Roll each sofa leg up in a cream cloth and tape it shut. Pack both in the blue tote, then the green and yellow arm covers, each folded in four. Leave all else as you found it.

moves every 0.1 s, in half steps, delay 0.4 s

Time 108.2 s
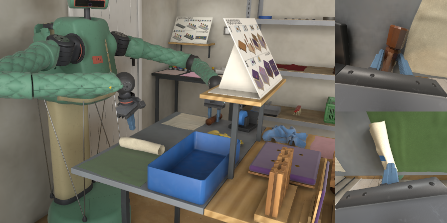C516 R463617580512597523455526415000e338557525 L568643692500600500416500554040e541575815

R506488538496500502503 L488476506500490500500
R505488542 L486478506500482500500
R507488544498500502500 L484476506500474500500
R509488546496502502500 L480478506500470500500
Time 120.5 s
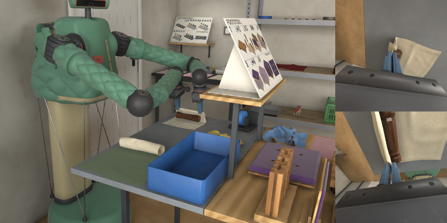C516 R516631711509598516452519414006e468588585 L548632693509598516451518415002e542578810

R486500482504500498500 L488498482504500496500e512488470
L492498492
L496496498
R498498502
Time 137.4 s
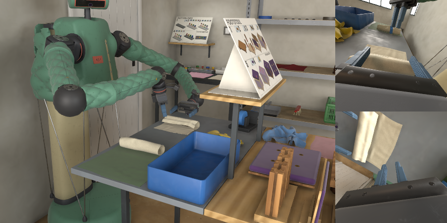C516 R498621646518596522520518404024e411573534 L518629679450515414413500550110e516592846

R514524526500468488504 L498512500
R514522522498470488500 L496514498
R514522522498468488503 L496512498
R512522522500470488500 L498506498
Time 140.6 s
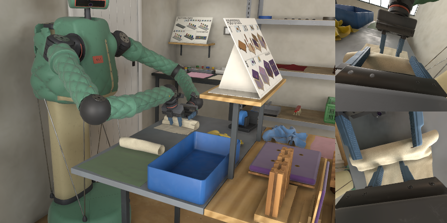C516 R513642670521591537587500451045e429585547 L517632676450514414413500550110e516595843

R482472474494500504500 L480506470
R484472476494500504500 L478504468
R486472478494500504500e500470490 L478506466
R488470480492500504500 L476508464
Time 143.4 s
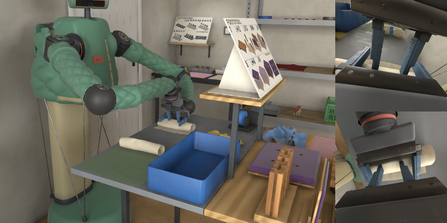C516 R510634665513597522587500451045e435575547 L503633653450516415414500550110e526602824

L520498534
L510510520
L502516506
R496500498 L498516498
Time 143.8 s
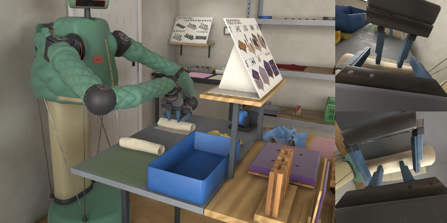C516 R510634665513597522587500451045e435575547 L508629662451515414413500550110e523599831

R494486494 L496510496
R492472492 L496506496
R490474486 L494504492
R488488480 L490504488
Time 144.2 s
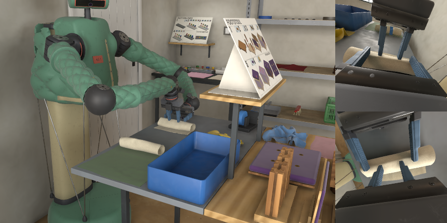C516 R510634665513597523587500451045e434575547 L511631666450515414413500550110e520598835

R486496476e480492486 L488504484
R484496476 L486504480
R484494476 L484504478
R484496476 L482504476e516506472
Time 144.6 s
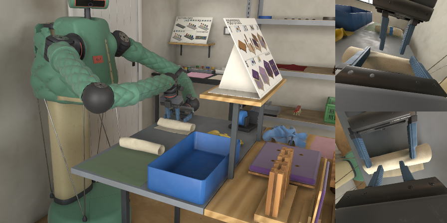C516 R509631662513597522587500451045e433573545 L510632664450514414414500550110e520600834

R482496474 L480504472
R482496474 L478506470
R482496472 L478506468
R484496474 L478506470
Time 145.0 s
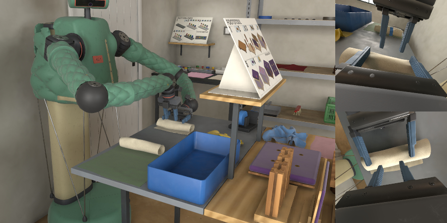C516 R506630657513597522587500450045e428571542 L508632660450514414413500550110e521601831

R484496474 L480504470
R484496476 L480506470
R484496476 L478508470
R484496476 L480506470
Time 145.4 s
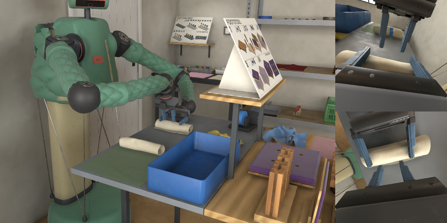C516 R503630651513597522587500451045e422570539 L504633654450515414413500550110e524603826

R484496478e478492490 L480504472
R486496480e480492490 L480506474
L482508476
L484506476
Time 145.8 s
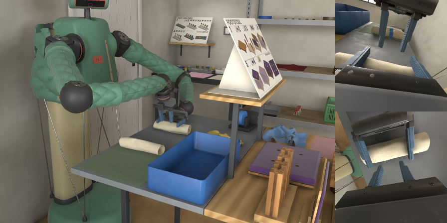C516 R500629646513597522587500450045e416570535 L500633647450515414413500550110e527605819

R498498500 L486506480
L488506484
L492504490
L494504496
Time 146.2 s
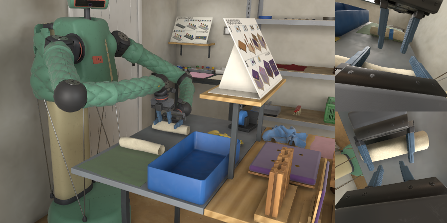C516 R498629643513597522587500451045e412568533 L497634641450516415414500550110e529606814

hold
hold
hold
hold
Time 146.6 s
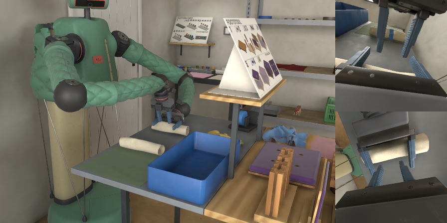C516 R498629643513597522587500451045e411568533 L495634639451516415413500550110e530606810

hold
R500498502
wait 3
R504498512
R512502524
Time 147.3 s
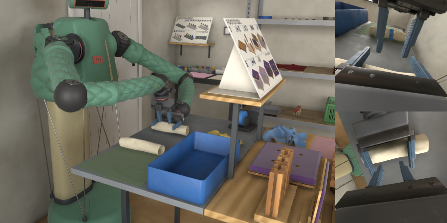C516 R498629643513597522587500451045e412568533 L495634638451516415413500550110e531606810

R516508532
R516516532
R510522524
R506524514 L498502500
R502514506 L498492502
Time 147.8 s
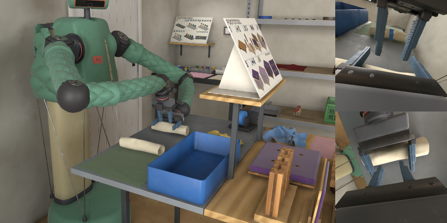C516 R500630645513597522587500451045e415569535 L495634638451516415413500550110e531606810

L502482508
L512476524e496490522
L521476542
L527482550
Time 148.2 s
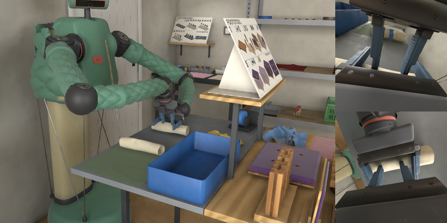C516 R502634650513597522587500451045e420573538 L495634639451516415413500550110e531605810

L525492550
R498504500 L520500538
L512510522
L502516506
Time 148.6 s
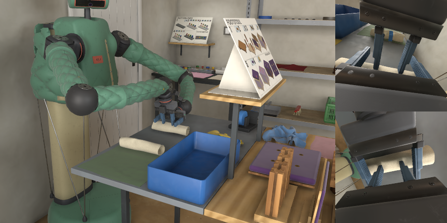C516 R503634651513597522587500451045e420573538 L498630644451516414413500550110e530602816

R496500498 L498516498
R494486496 L496508496
R492472492
R490476484 L494506492
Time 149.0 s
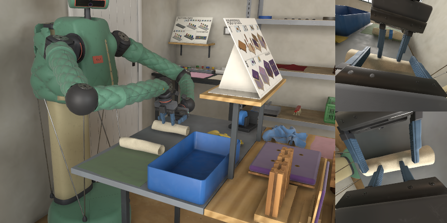C516 R503634651513597522587500450045e420573538 L503630652451515414413500550110e526602823

R488490480 L490506484
R486496476 L486506480
R484496476e476488486 L486504478
R482494476e476490488 L484506476
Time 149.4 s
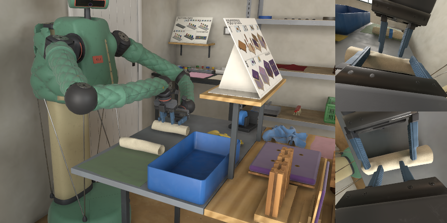C516 R502632650513597522587500451045e419571537 L503632652450514414414500550110e525603823

R482494474e472496488 L482504474
R482496474e470498488 L482502472
R484496474e472498490 L480502472
R484496474e472498490 L478504470
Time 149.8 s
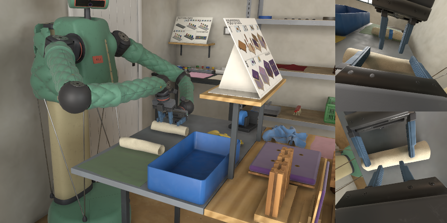C516 R499631645513597522587500450045e414569535 L500632648450514414414500550110e526605820

R482496474e472496490 L480504470
R482496474e472494490 L480502470
R484496476 L478502468
R484496478 L478504470
